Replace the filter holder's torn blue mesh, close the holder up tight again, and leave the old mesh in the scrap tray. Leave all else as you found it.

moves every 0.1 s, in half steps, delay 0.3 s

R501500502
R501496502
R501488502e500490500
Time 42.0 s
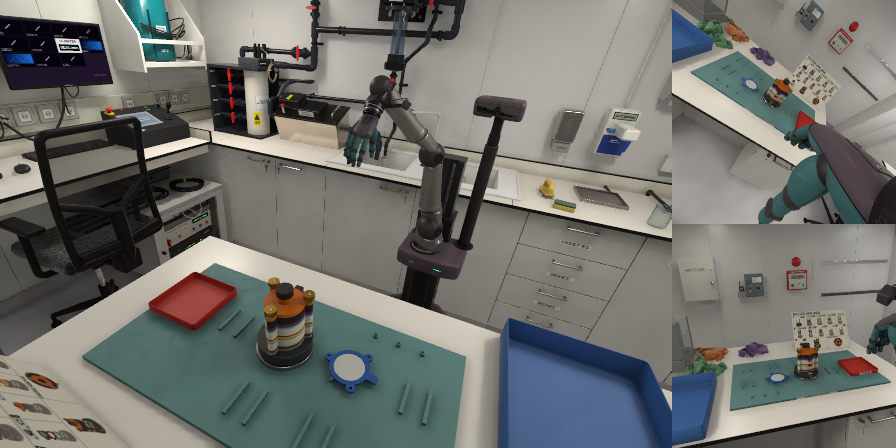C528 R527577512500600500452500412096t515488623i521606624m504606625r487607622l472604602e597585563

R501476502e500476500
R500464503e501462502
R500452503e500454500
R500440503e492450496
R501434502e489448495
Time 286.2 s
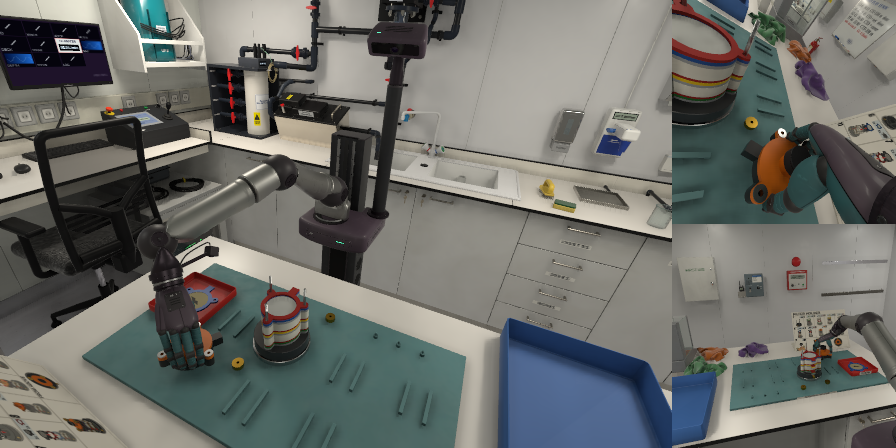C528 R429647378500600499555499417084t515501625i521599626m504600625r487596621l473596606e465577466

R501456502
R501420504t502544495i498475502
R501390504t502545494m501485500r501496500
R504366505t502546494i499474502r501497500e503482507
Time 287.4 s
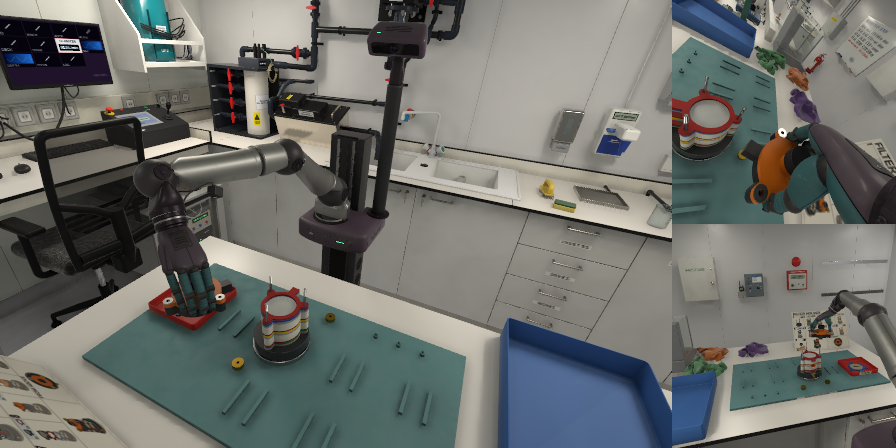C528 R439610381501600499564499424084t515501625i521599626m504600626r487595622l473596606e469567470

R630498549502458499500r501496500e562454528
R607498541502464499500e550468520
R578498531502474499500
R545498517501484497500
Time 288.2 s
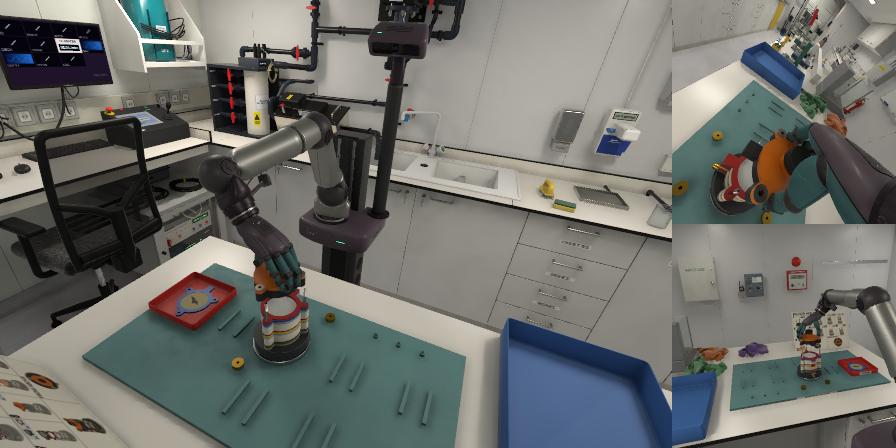C528 R474608393501600501589499454084t515501625i521599626m504600626r487595621l473596606e487550479

hold
hold
hold
hold
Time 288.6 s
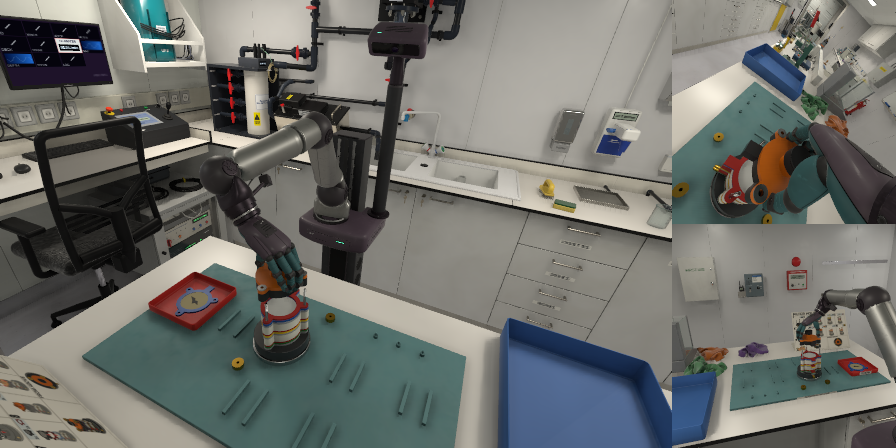C528 R475608393502600501589499454084t515501625i521599626m504600626r487595621l473596606e487550480

hold
hold
R497498503
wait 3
R500496504
R501502508
R503512514
R505522519498500501500
R505528519
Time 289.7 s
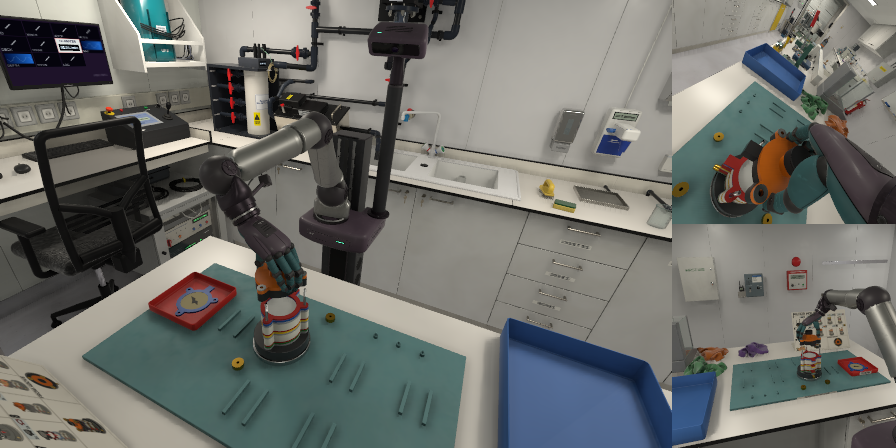C528 R474608393502600501589499454084t515501625i521599626m504600626r487595621l473596606e487550480

R504528516
R501526508
R500518504
R499510503
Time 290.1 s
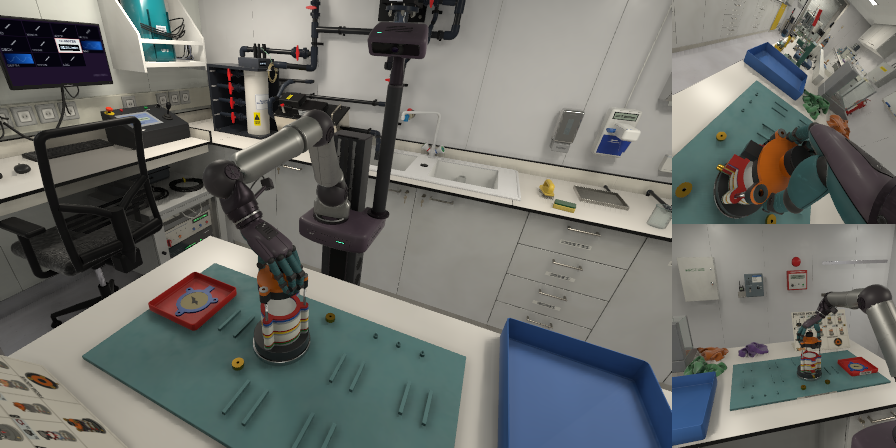C528 R475611395501600501589499454084t515501625i521599626m504600626r487595621l473596606e488548481

hold
hold
hold
hold
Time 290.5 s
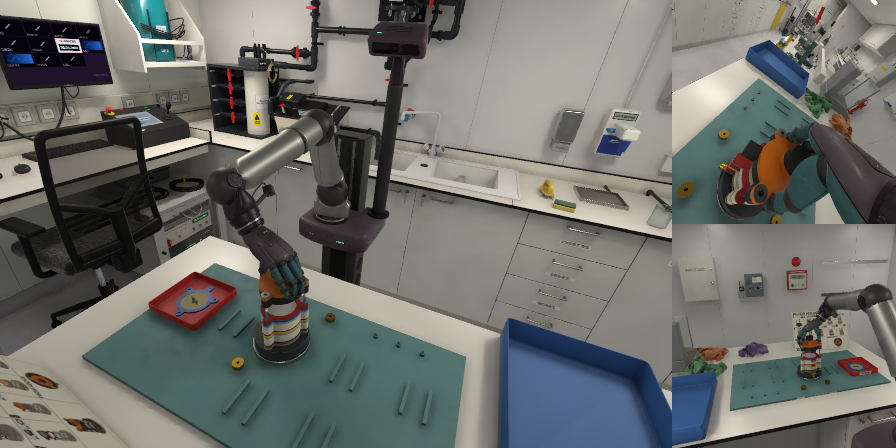C528 R475615396501600501589499454084t515501625i521599626m504600626r487595621l473596606e488548481

R498506505499502498500
R497514503
R497518503
R499518503
R499516503t502551491i498471502r501494501
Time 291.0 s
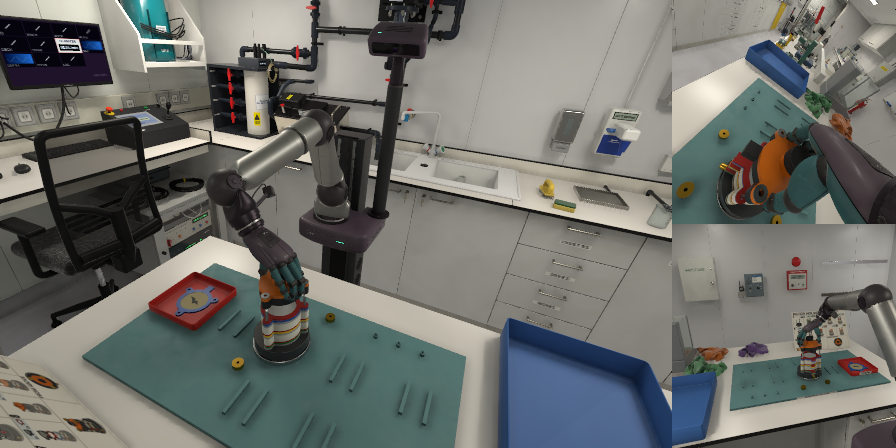C528 R475616396502600501589499454084t514501625i521599626m504600626r487595621l473596606e488548481

R500514504
R500514504
R499512503m501482500r501492501
R499508503
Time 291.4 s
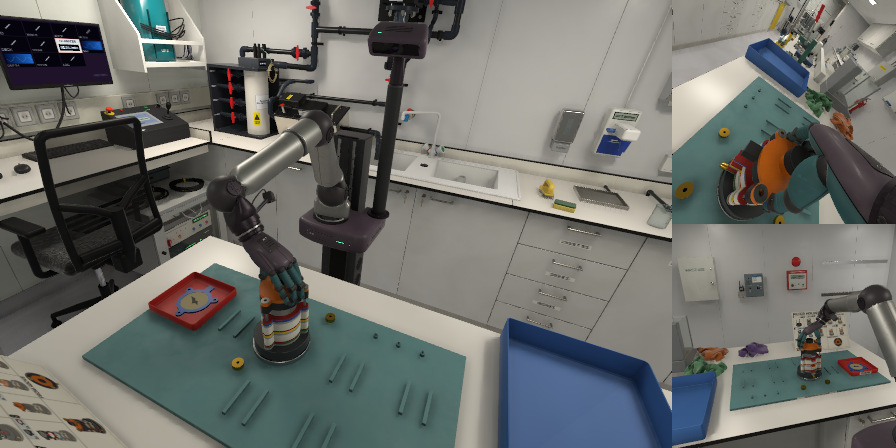C528 R475619396502600501589498453084t514501625i521599626m504600626r488595622l473596606e488549481

hold
hold
hold
R497504503
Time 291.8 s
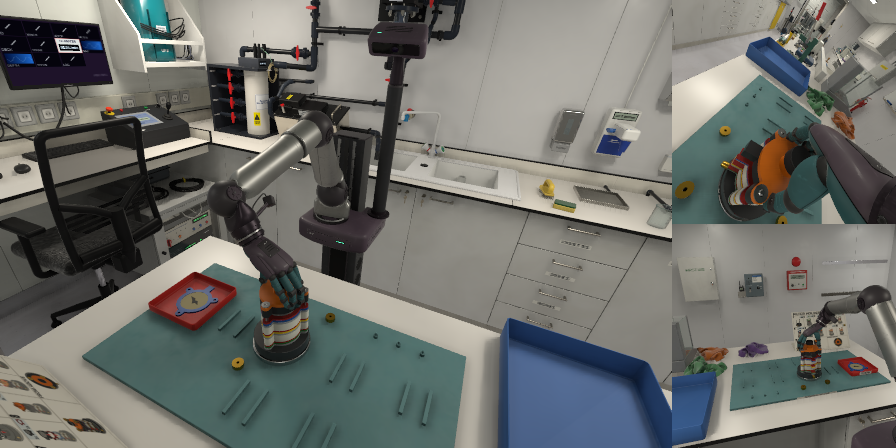C528 R475622396502600501588498453084t514501625i521599626m504600626r488595622l473596606e488549480

R497510503
R497518503
R497518503501498502500
R498512505
R500510504
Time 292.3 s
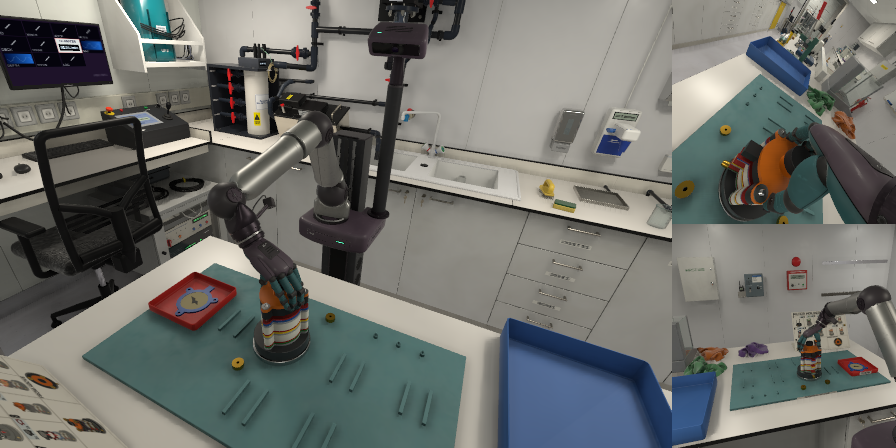C528 R475623396502600501589498454084t514501625i521599626m504600626r488595622l473596606e488549480

R499510503500500500500
hold
hold
hold
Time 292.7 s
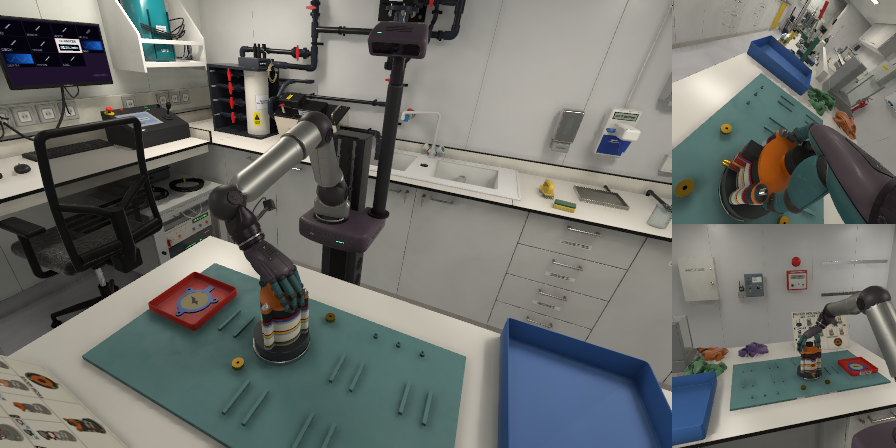C528 R475624396502600500589499454084t514501625i521599626m504600626r487595622l473596606e487550480

R498506505t502543495i499477502m500486500r501494500
R498502505t501534498i499482503m500489501r501495500
R498500505t500525500i499487503m501491501r501496500
R500498504t500515501i499492502m501494501r501497500
Rt499511501i499493502
Rt499508501i499494501m500494500r501498500
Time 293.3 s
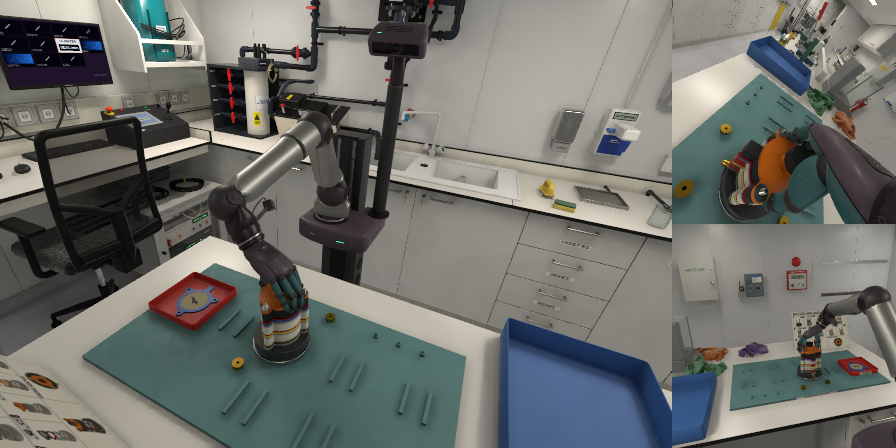C528 R475624395502600500589498454084t515501625i521600625m504601626r487596622l473596606e487550480

R497502503t499507501i499495501m500495500
Rt500506501i499495501m500496500
R497504503i500496501
R497506503t500506500m500497500r500499500
R497508503t499505500i500496501
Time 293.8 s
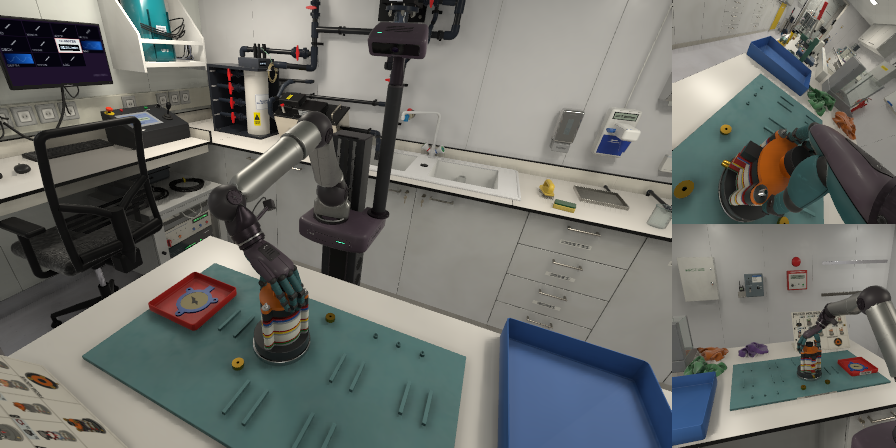C528 R475624395502600500589498454087t514499625i520601625m504600626r488595622l473596606e487550480

Ri500496501
Ri500496501
Rt499504501
hold
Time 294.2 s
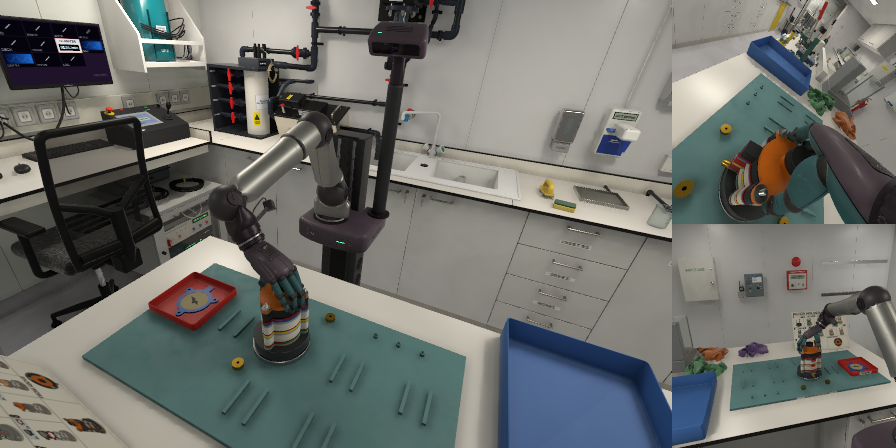C528 R475624395502600500589498454087t515499625i520602625m504600626r488596622l473596606e487550480

hold
Rm500498500
hold
hold
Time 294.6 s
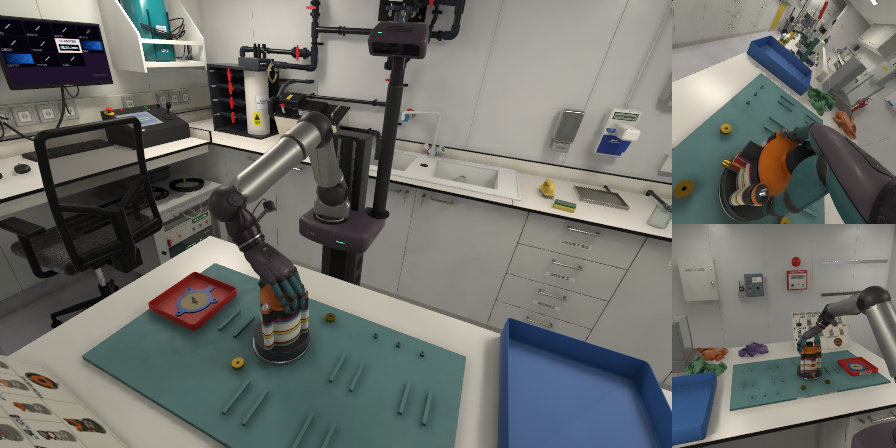C528 R475625395502600500589498454088t515498625i521602625m504600626r488596622l473596606e487550480

R498500505t500517501i499487503m500494500r500498500
Rt500520501m500493500
Rt500506501i500496501m500498500r500499500
R497500503t500497500i500502500m500502500r500501500l500501500
Rt500495500i500504499m500504500r500504500l500503499
Rt500494499i500504499m500504500r500505500l500504498
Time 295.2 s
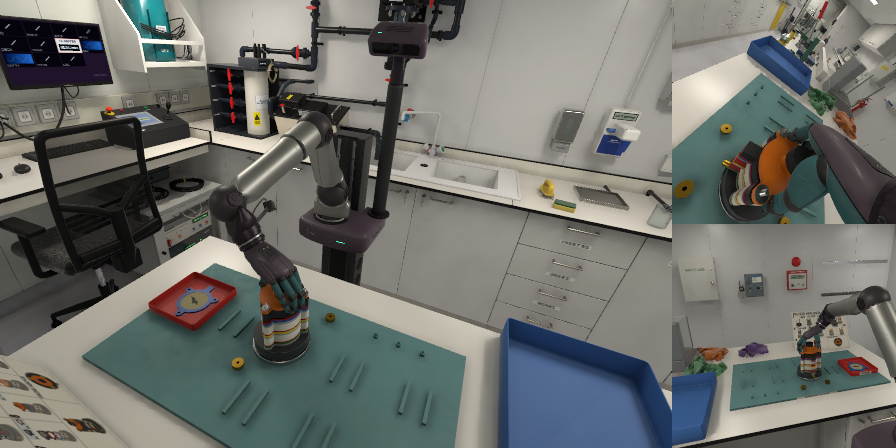C528 R475625396502600500589498454086t515500625i520602625m504600626r487596621l473596606e487550480

Rt500491498m500504500r500508500l500507496
Ri500499500r500507500
Ri500498501r500506500
hold
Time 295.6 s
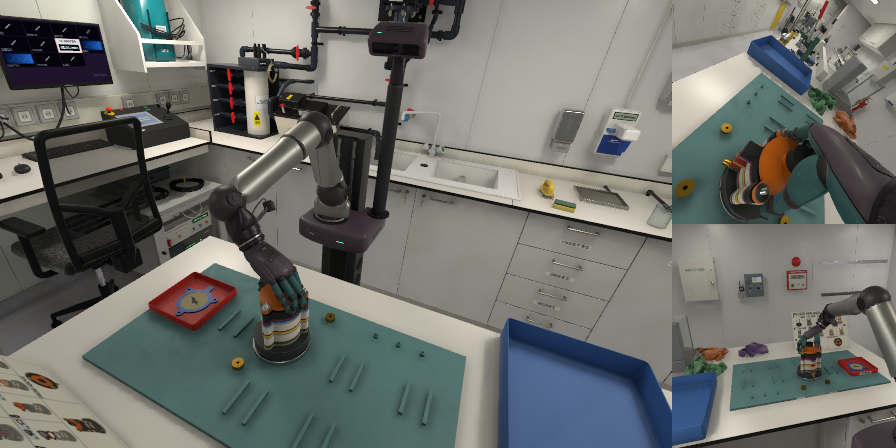C528 R475625396502600500589499454096t514493625i521608623m504604626r487600622l472600605e487550480

Ri500498501r500501500
hold
hold
Ri500497501
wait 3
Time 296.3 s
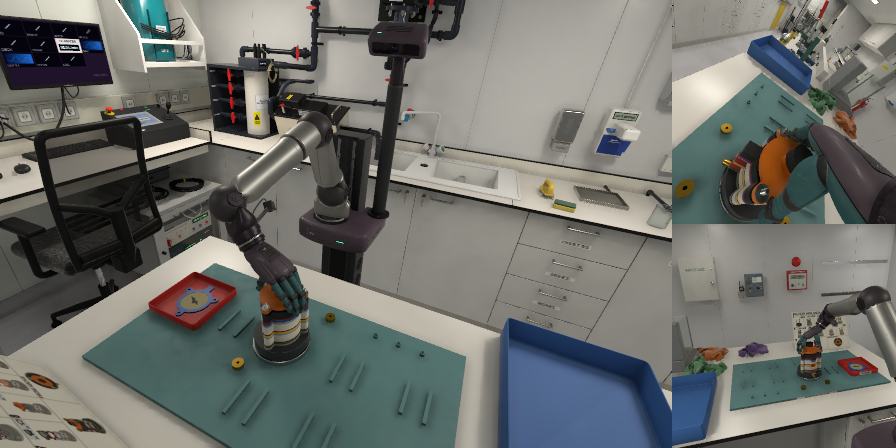C528 R475625396502600500589499454096t514487623i521606624m504606626r487607622l472604602e487550480

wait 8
R499494503
R499488503499500503500
R500484504i500498500
R501482504i500497500
R501486504
Ri500502500
Ri500503500
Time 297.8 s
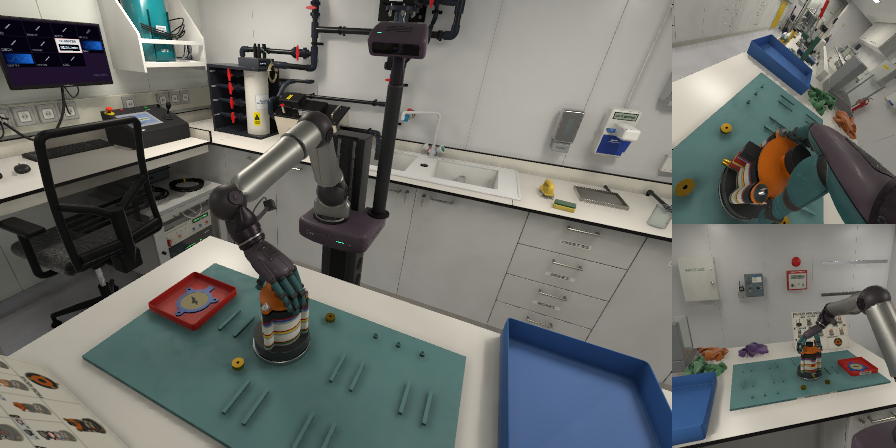C528 R475624396501600500589499454096t514487623i521605624m504606626r487607622l472604602e488549480

Rt501505501i500494501m500495499r500495500l500497502
hold
Rt500506502m500495500r500495500
R499498503i500499500m500499500r500492500l500496502
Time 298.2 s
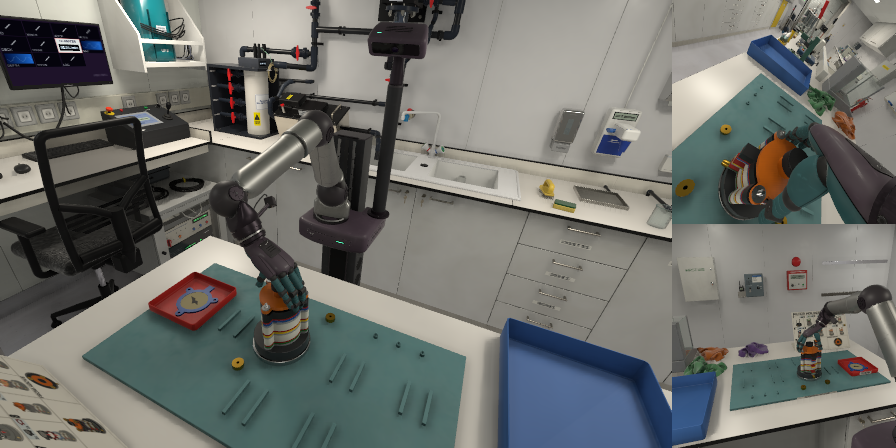C528 R475622396501600500589500454096t514487623i521606624m504606626r487607622l472604602e488549481

Rt500507502i500497501m500499501l500495503
Rt500507501
Rr500499500
hold
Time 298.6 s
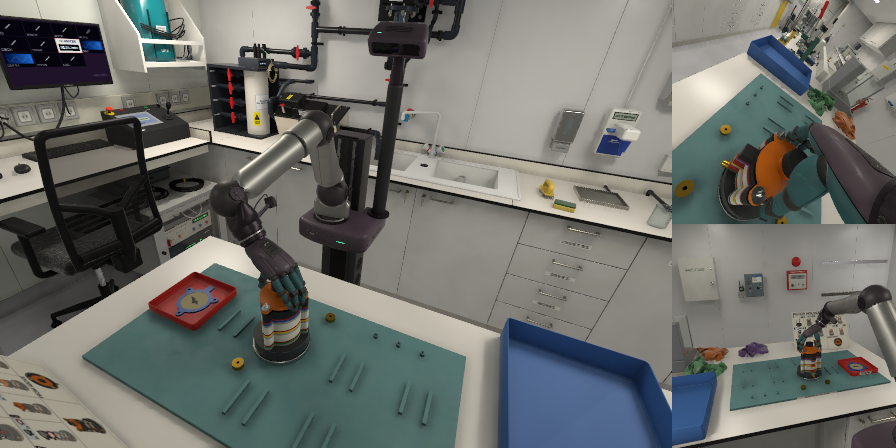C528 R476622396501600500589500454092t515493625i521599625m504601625r487600622l472600604e488549481

Ri500496501m500499500r500499500
Rm500498500
hold
hold
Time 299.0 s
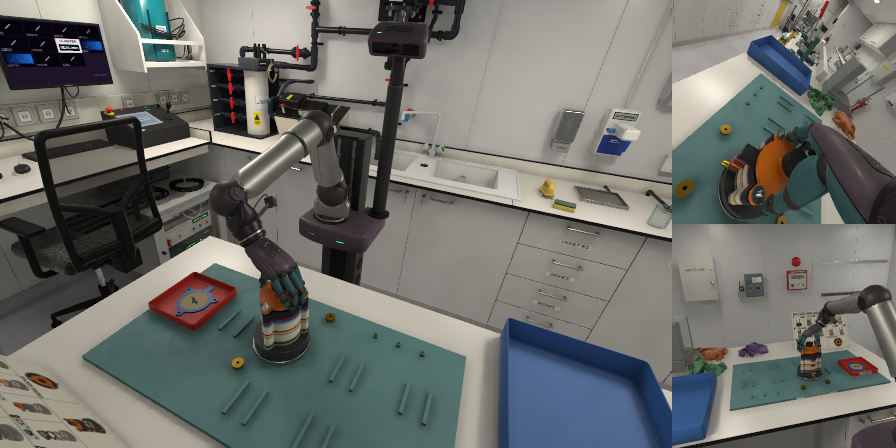C528 R476622395501600500589499454087t515497625i521599626m504600626r487596622l473594607e488549481

Rt500507501i499494501m500498500r500498500
R500496504t500509501i499493501m500497500
R500496504498502501500t500510501
Rr501497500l500501500
R500498504
hold
R500500504
R500500504
hold
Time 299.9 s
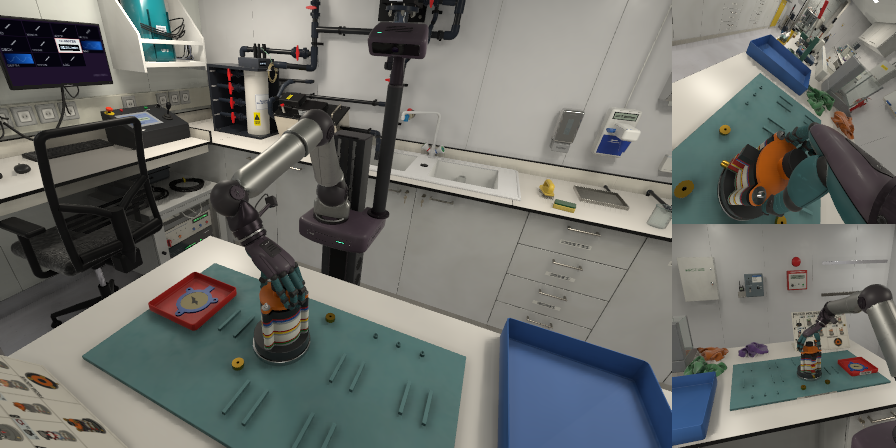C528 R476622396500600499588499453086t515498625i521598625m504600625r487595621l473595607e488548481

R501502502
hold
R498502501
R497502503
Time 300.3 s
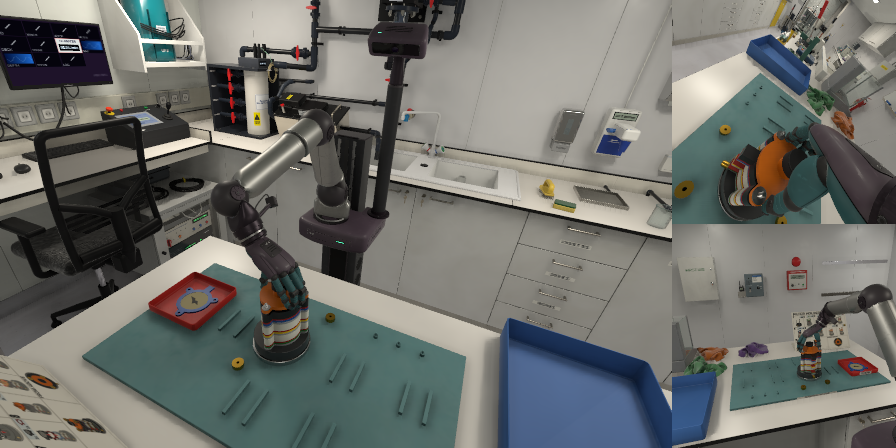C528 R476622396500600499588499453086t515498625i521598626m504600625r488595621l473595607e488548481

R497504503
hold
R499506503e508504493
R499508503
R499510503
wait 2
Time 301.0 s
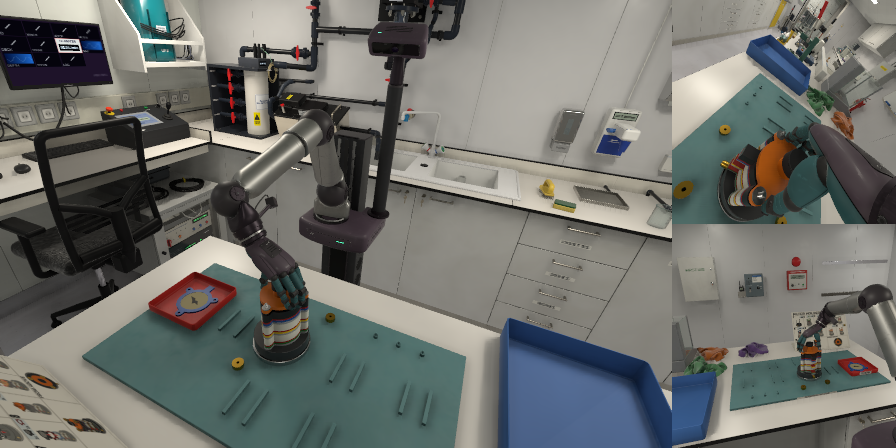C528 R476623396501600499588499453086t515498625i521598625m504600625r488595621l473595607e488548481

hold
hold
hold
R499502503
R499498503
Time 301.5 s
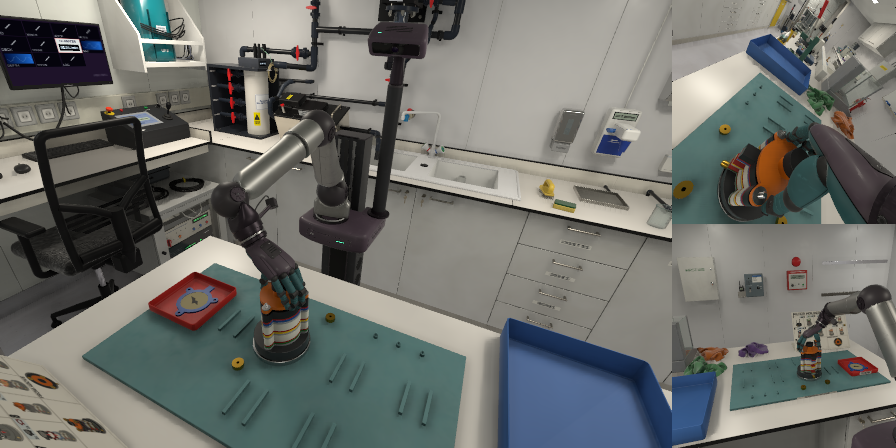C528 R476623396501600499588499453086t515498625i521598625m504600625r488595621l473595607e489549481

R499496503
hold
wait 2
Ri500495501r499498501
hold
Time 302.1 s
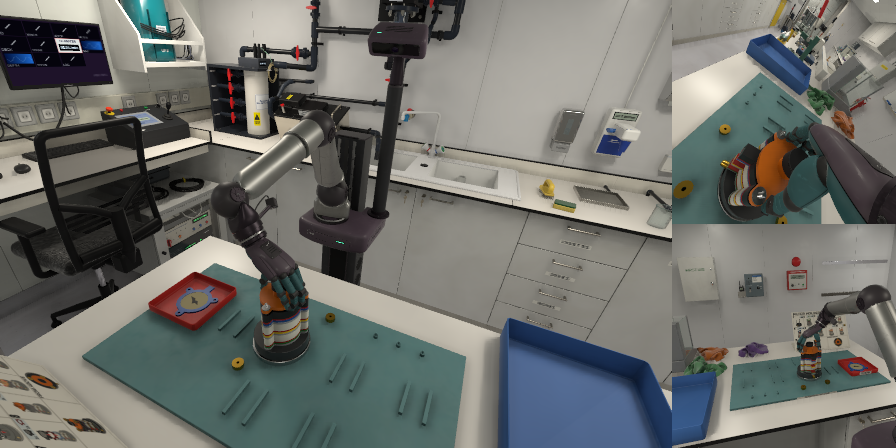C528 R476623395500600499588499453086t515498625i521598626m504600625r488595621l473595607e489549481

hold
R501494502
R501492502
hold
hold
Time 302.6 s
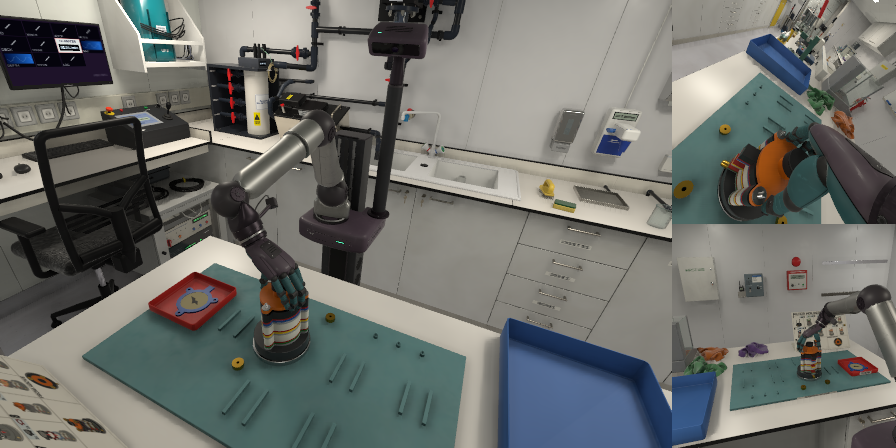C528 R476623396500600499588499453086t515498625i521598626m504600625r487595622l473595607e489549481

hold
hold
hold
hold
hold
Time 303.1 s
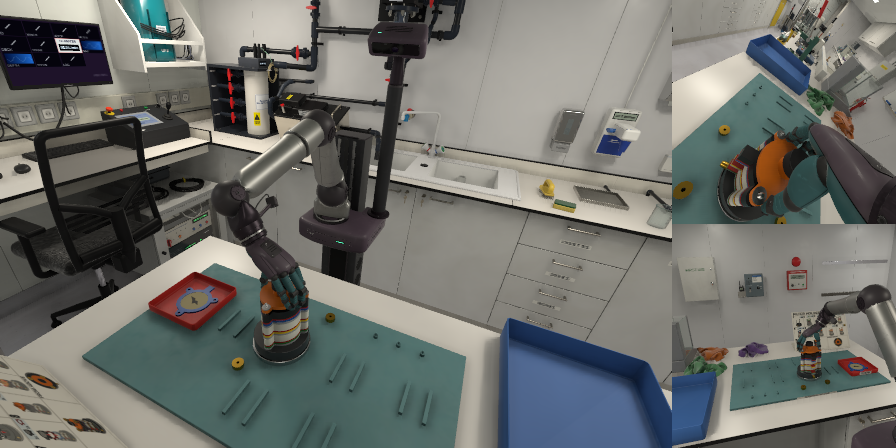C528 R476622395500600499588499453086t515498625i521598626m504600625r487595622l473595607e489549481

Rt499510501m501497500r501499500
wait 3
R499500503
R499502503
R499504503
R500504504
R500506504
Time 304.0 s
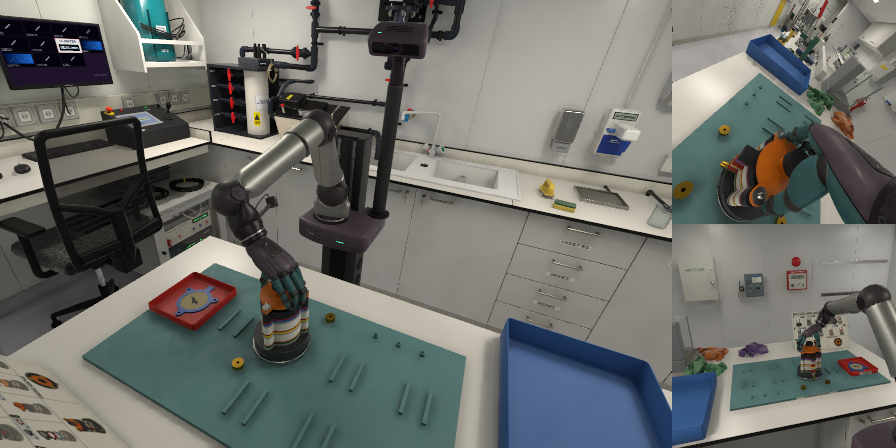C528 R476622395500600499588499453086t515498625i521598626m504600625r487595622l473595607e489549481

R500506504
R499506503
R499506503
hold
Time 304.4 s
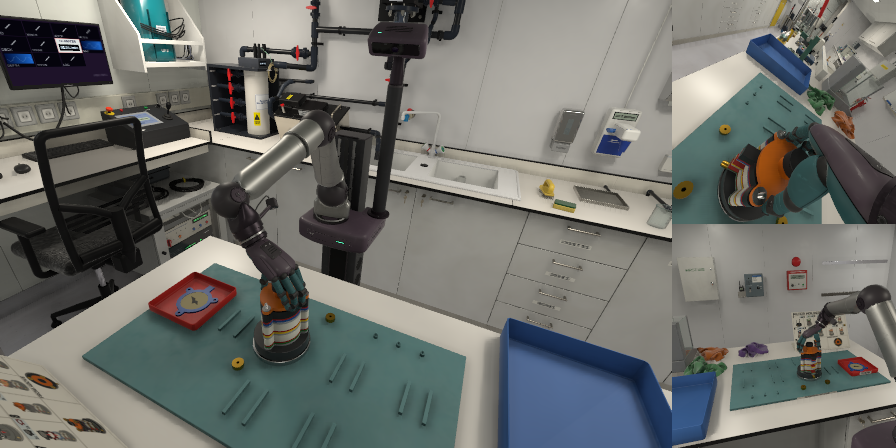C528 R476623396500600500588499453086t515498625i521598626m504600625r487595622l473595607e489549481

Rt501510501m499498500
hold
hold
hold
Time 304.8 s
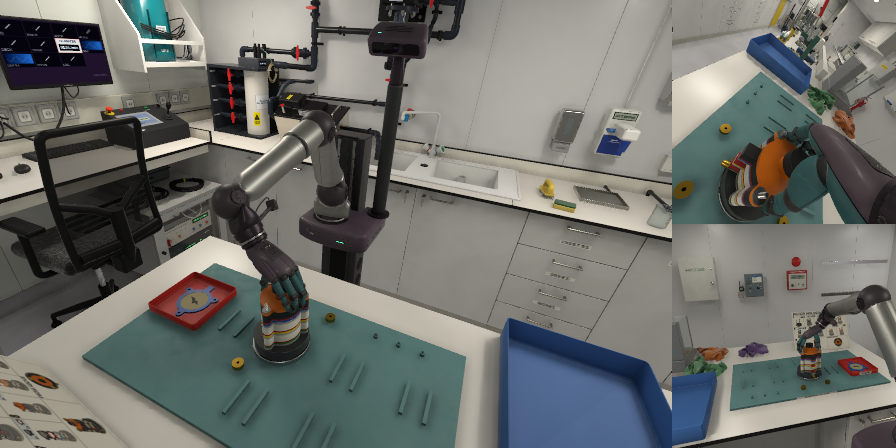C528 R476624396500600499588499453086t515498625i521598626m504600625r487595622l473595607e489549480

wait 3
Rt500505501i500497501m500499501r500499500
Rt499500500i500499500m500500501r500500501
Rt500498500i500502500m500502500r500502500l500502499
Rt500496500i500504500m500504500r500504500l500504498
Rt500492498i500506499m500506499r500509500l500508496
Ri500505499r500509500
Rr500507499
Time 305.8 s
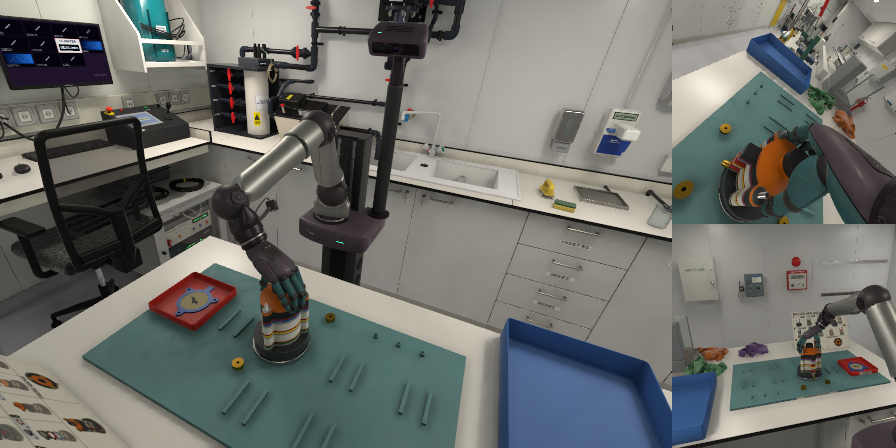C528 R476625396500600499588499453090t515496625i522600625m503601626r487596622l473596606e489549480

Rl499502499
Rt500499500
hold
hold
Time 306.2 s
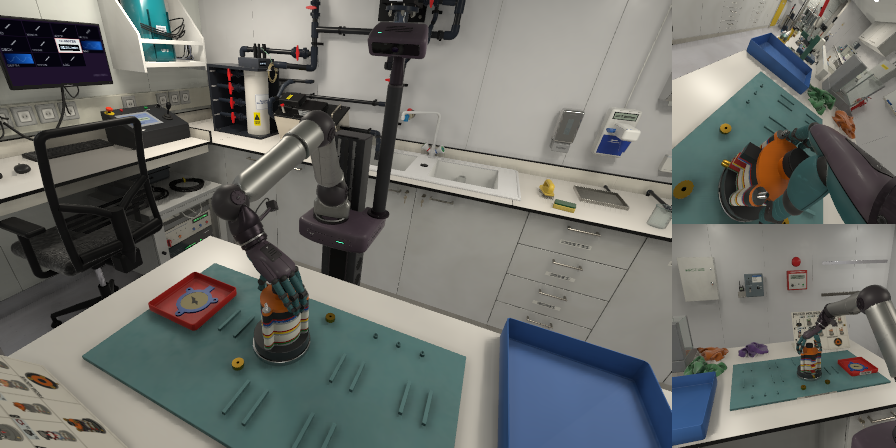C528 R476625396500600499588499453096t515489623i522605624m503606625r487606622l473603603e489549480

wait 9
R499490503
R499474503
R499448503
R499420503
R500410504
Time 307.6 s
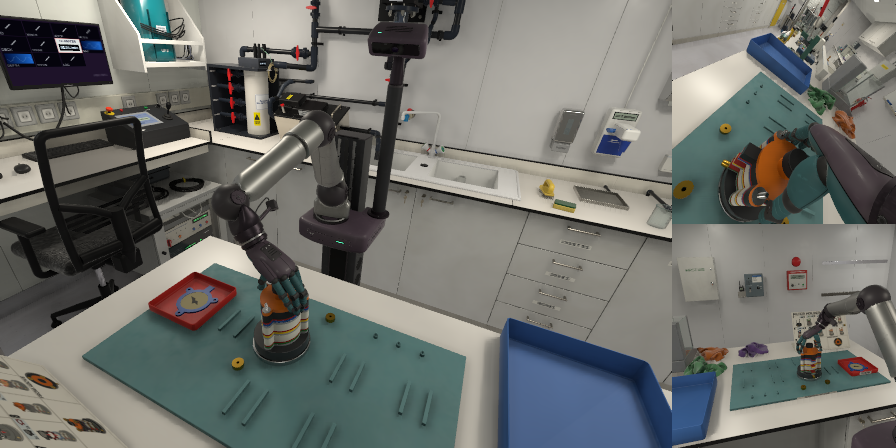C528 R476624396500600499588499453096t515488623i522605625m503606625r487607621l472604602e489549480

R499418503
R499442503
R499468503
hold
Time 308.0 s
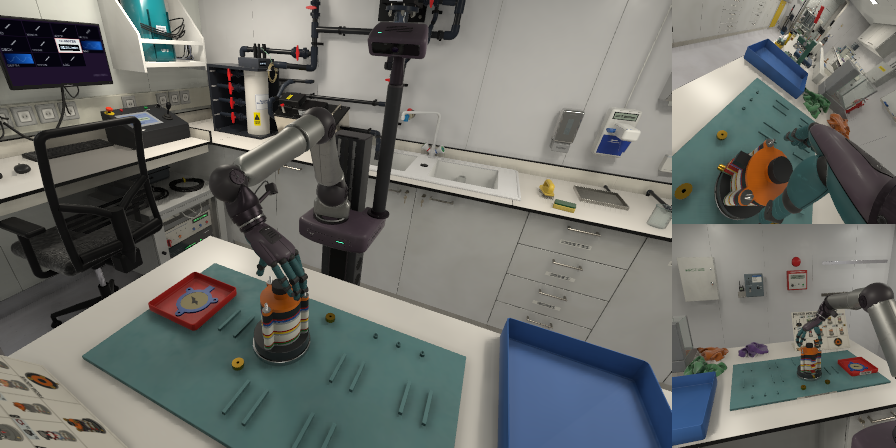C528 R476612396500600499588499453096t515488623i522605625m503606625r487607621l472604602e489547483

hold
hold
hold
hold
